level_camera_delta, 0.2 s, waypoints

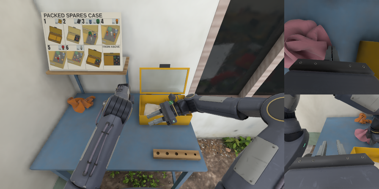R 40 502 372, -90 42 -14, -15 0 99, 33. L -113 681 637, 0 96 27, 100 0 -1, 2. Base. Head 0 41. Camera 697, 0 66 75, 100 0 0

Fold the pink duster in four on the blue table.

R500500501500501500500 L499493493500501500499 B500500500
